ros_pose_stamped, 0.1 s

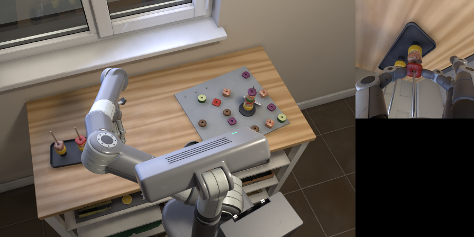R 598 222 957, -15 41 -90, -94 -34 0, 31, tips 0 -29 158, 30 95 176, 0 25 159, -30 98 175. Base. Camera -228 314 2266, 48 -26 -84, -48 -88 0
pose: {position: {x: 0.5977, y: 0.2216, z: 0.9567}, orientation: {x: -0.797, y: 0.561, z: 0.184, w: 0.128}}
gripper: {position: 0.0314}
thumb: {thumb_x: 0.0000, thumb_y: -0.0295, thumb_z: 0.1583}
index: {index_x: 0.0303, index_y: 0.0949, index_z: 0.1762}
middle: {middle_x: 0.0000, middle_y: 0.0252, middle_z: 0.1594}
ring: {ring_x: -0.0303, ring_y: 0.0979, ring_z: 0.1753}
base: {forward: 0.0000, left: 0.0000, turn_left: 0.000}

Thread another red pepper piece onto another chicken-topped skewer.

pose: {position: {x: 0.5977, y: 0.2220, z: 0.9377}, orientation: {x: -0.792, y: 0.561, z: 0.198, w: 0.137}}
gripper: {position: 0.0315}
thumb: {thumb_x: 0.0000, thumb_y: -0.0305, thumb_z: 0.1583}
index: {index_x: 0.0303, index_y: 0.0959, index_z: 0.1762}
middle: {middle_x: 0.0000, middle_y: 0.0262, middle_z: 0.1594}
ring: {ring_x: -0.0303, ring_y: 0.0981, ring_z: 0.1753}
base: {forward: 0.0000, left: 0.0001, turn_left: 0.000}
